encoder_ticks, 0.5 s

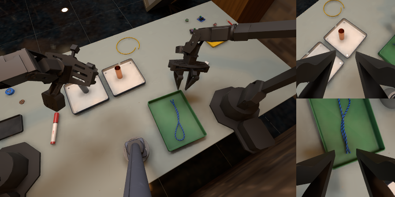R joints 43 -12 130 29 71 37, 174 -240 912, -38 27 -89, 16 96 22, 32. L joints 74 -5 99 156 -56 41, 245 73 1049, 46 -39 -80, -66 -75 -1, 30. Camera -100 -18 1448, 43 -13 -89, -28 -96 0
2532,1907,3532,2377,2852,2473,32,2891,1989,3176,3823,1406,2513,30

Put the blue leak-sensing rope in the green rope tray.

2499,1882,3497,2354,2919,2485,32,2891,1989,3176,3823,1406,2513,30
